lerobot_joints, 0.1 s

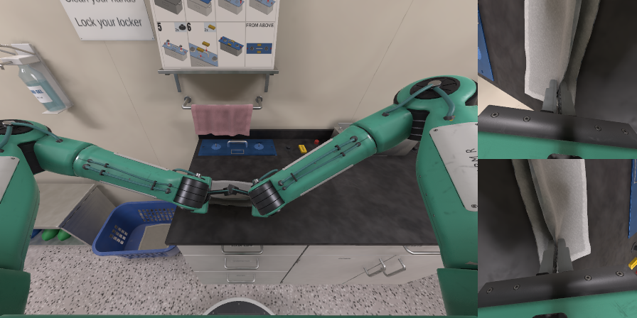R joints 108 20 -125 130 50 -72 35, 489 -66 32, 56 0 -83, 83 -7 55, 4. L joints 97 35 -115 132 46 -78 11, 500 120 33, 55 0 -83, -83 9 -55, 4. Torso joints 589. Base. Head 0 41. Camera 140 1 538, 75 0 -66, 0 -100 0
{"right_j1.pos": 107.7, "right_j2.pos": 20.4, "right_j3.pos": -124.5, "right_j4.pos": 130.0, "right_j5.pos": 50.5, "right_j6.pos": -71.8, "right_j7.pos": 35.4, "right_grip.pos": 4, "left_j1.pos": 97.1, "left_j2.pos": 35.4, "left_j3.pos": -114.7, "left_j4.pos": 132.2, "left_j5.pos": 46.0, "left_j6.pos": -78.2, "left_j7.pos": 11.5, "left_grip.pos": 4, "t1.pos": 589.5, "forward.pos": 0.0, "left.pos": 0.0, "turn_left.pos": 0.0, "pan.pos": 0.1, "tilt.pos": 41.3}

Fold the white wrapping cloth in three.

{"right_j1.pos": 106.6, "right_j2.pos": 19.6, "right_j3.pos": -125.2, "right_j4.pos": 130.8, "right_j5.pos": 47.8, "right_j6.pos": -73.5, "right_j7.pos": 37.6, "right_grip.pos": 0, "left_j1.pos": 96.2, "left_j2.pos": 35.2, "left_j3.pos": -115.5, "left_j4.pos": 133.2, "left_j5.pos": 42.8, "left_j6.pos": -79.4, "left_j7.pos": 13.3, "left_grip.pos": 0, "t1.pos": 589.6, "forward.pos": 0.0, "left.pos": -0.1, "turn_left.pos": 0.0, "pan.pos": 0.1, "tilt.pos": 41.3}
